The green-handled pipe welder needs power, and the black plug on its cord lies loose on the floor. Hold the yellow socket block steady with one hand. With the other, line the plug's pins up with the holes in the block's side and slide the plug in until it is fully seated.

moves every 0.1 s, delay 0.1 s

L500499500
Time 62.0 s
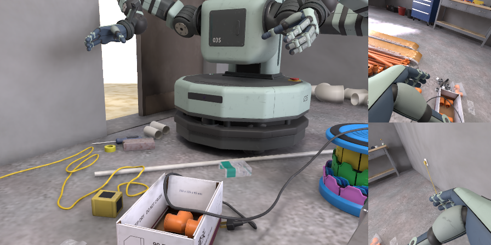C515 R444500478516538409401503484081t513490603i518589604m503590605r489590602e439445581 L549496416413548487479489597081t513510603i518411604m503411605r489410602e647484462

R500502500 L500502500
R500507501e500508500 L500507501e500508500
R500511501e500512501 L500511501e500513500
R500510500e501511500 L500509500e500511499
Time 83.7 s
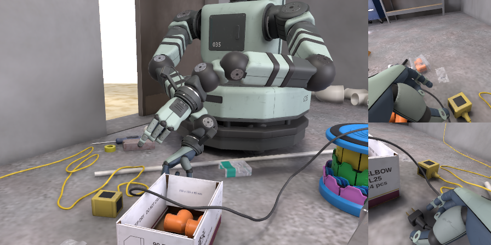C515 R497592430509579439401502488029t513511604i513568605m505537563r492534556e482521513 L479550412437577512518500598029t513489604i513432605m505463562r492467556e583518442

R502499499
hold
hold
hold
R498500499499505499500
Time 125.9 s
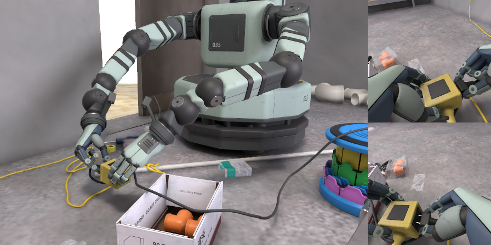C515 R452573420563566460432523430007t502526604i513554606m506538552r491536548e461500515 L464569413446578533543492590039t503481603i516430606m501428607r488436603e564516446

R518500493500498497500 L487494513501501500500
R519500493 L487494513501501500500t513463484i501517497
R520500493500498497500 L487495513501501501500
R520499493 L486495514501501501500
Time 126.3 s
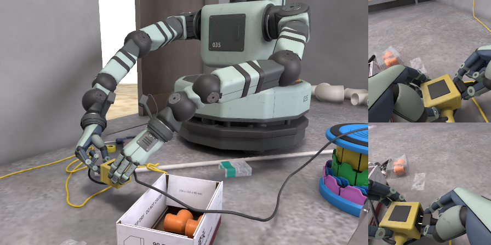C515 R453573419564566460432525431006t500527603i513554606m506538552r491536548e462501515 L464569413448580531540491591039t502480603i516430606m501428607r488435603e563515446

R520499493 L486494514501501501500
hold
R520499494
hold
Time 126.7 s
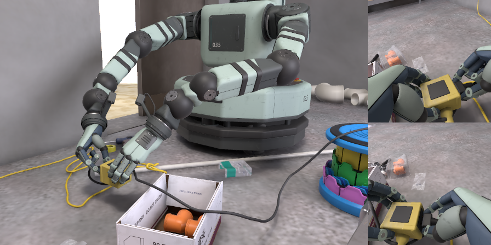C515 R453572419564566460431525432006t499528603i512554606m506538552r491536548e463501514 L463568413449581528537491593039t501480603i517430605m501428607r488435602e562515446

hold
R520500495499497497500
hold
hold
hold
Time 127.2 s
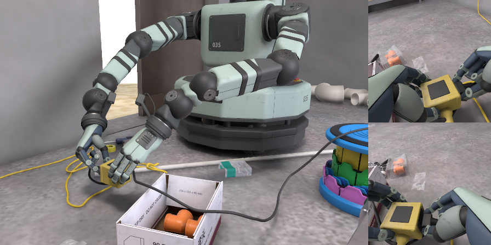C515 R453573419564566461431526432006t499527603i512554606m506538552r491536548e463501514 L463568413449581528536491593039t501480603i517430605m501428607r488435602e562515446

R518499497498496500500 L488496513501507504500
R516499499497494501500 L490497513500510504500
R514499499496493502500 L491497511500511505500
R513500500497493502500 L493498510500511505500
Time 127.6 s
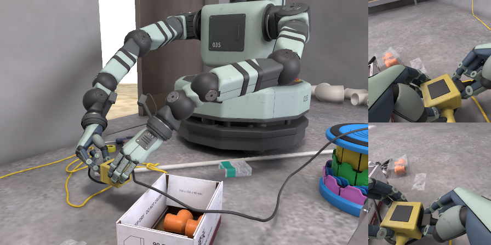C515 R453573419563567461433523430006t500527603i512554606m506538552r491536548e462500515 L464569413450581530542492590039t503481603i517430605m501428607r488436602e563514445

R512500501497493503500 L494498508499511504500
R510499502496493503500 L496498507499510504500t511461483i500518497m503529492
R507499502497493503500 L497498506499510504500
R505500502497493503500 L498498505499510504500
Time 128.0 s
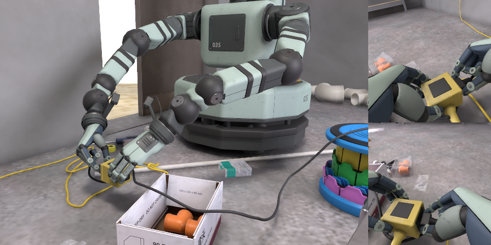C515 R453573421562569463437516424007t503527604i512555606m506538552r491536547e460500515 L464569413450580534552496585039t508482604i517430605m502429607r489438602e564514445

R504500503497494503500 L499498504499510503500
R502500504497495503500 L500499504499509502500
L499498503500506502500
R502499501499498501500
